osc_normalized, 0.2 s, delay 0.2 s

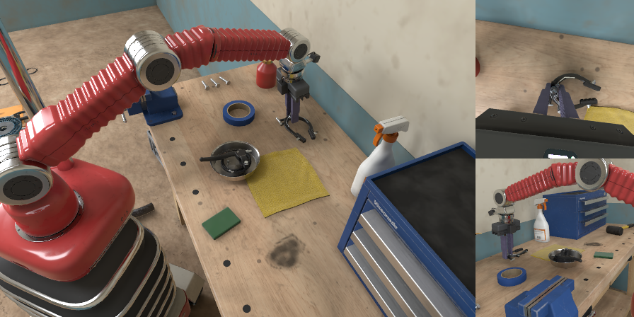R 524 606 34, 9 9 -99, 70 -71 0, 21. Camera 694 -314 825, -25 63 -74, 93 37 0

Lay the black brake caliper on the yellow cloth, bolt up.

[0.051, -0.235, 0.093, 0.006, -0.001, -0.054, 1.00]
